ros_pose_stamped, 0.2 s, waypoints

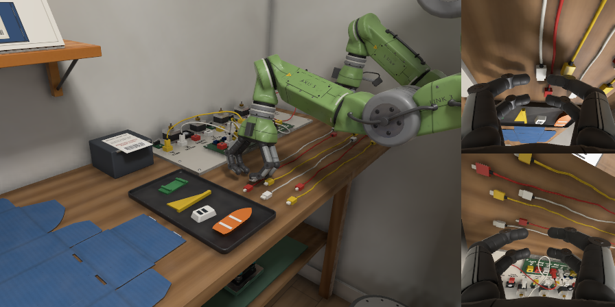R 404 -184 88, 12 12 -99, -34 94 7, 27, tips 18 -21 130, 18 22 131, -18 21 131, -18 -21 131. L 431 230 15, -3 31 -95, -100 -7 0, 23, tips 18 20 131, 18 -20 131, -18 -20 131, -18 20 130. Base. Camera -28 831 416, 60 -69 -41, -75 -66 1
right_pose: {position: {x: 0.4035, y: -0.1838, z: 0.0881}, orientation: {x: -0.169, y: 0.982, z: 0.048, w: 0.070}}
right_gripper: {position: 0.0270}
right_thumb: {thumb_x: 0.0181, thumb_y: -0.0214, thumb_z: 0.1302}
right_index: {index_x: 0.0184, index_y: 0.0217, index_z: 0.1306}
right_middle: {middle_x: -0.0184, middle_y: 0.0213, middle_z: 0.1307}
right_ring: {ring_x: -0.0184, ring_y: -0.0209, ring_z: 0.1305}
left_pose: {position: {x: 0.4315, y: 0.2302, z: 0.0149}, orientation: {x: -0.723, y: 0.672, z: 0.117, w: 0.105}}
left_gripper: {position: 0.0234}
left_thumb: {thumb_x: 0.0183, thumb_y: 0.0197, thumb_z: 0.1307}
left_index: {index_x: 0.0184, index_y: -0.0196, index_z: 0.1306}
left_middle: {middle_x: -0.0184, middle_y: -0.0201, middle_z: 0.1305}
left_ring: {ring_x: -0.0184, ring_y: 0.0202, ring_z: 0.1304}
base: {forward: 0.0000, left: 0.0000, turn_left: 0.000}

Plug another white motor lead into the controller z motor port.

right_pose: {position: {x: 0.4035, y: -0.1837, z: 0.0880}, orientation: {x: -0.169, y: 0.982, z: 0.049, w: 0.069}}
right_gripper: {position: 0.0273}
right_thumb: {thumb_x: 0.0181, thumb_y: -0.0220, thumb_z: 0.1299}
right_index: {index_x: 0.0184, index_y: 0.0215, index_z: 0.1306}
right_middle: {middle_x: -0.0184, middle_y: 0.0206, middle_z: 0.1306}
right_ring: {ring_x: -0.0184, ring_y: -0.0202, ring_z: 0.1304}
left_pose: {position: {x: 0.4338, y: 0.2303, z: 0.0083}, orientation: {x: -0.723, y: 0.672, z: 0.115, w: 0.106}}
left_gripper: {position: 0.0238}
left_thumb: {thumb_x: 0.0183, thumb_y: 0.0199, thumb_z: 0.1309}
left_index: {index_x: 0.0184, index_y: -0.0199, index_z: 0.1307}
left_middle: {middle_x: -0.0184, middle_y: -0.0203, middle_z: 0.1307}
left_ring: {ring_x: -0.0184, ring_y: 0.0204, ring_z: 0.1306}
